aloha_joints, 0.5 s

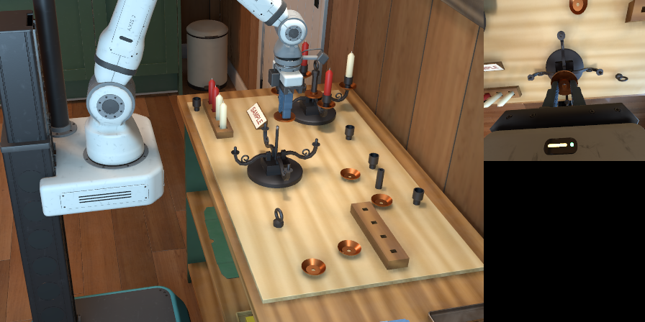R joints 6 14 117 0 49 -7, 491 -48 202, -1 0 -100, 0 -100 0, 23. Torso joints 489. Base. Camera -6 -1535 998, 22 83 -52, 97 -24 3
[0.113, 0.236, 2.049, 0.002, 0.862, -0.115, 0.21, 0.489, 0.000, 0.000, 0.000]

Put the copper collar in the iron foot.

[0.114, 0.235, 2.081, 0.002, 0.832, -0.116, 0.12, 0.489, 0.000, 0.000, 0.000]
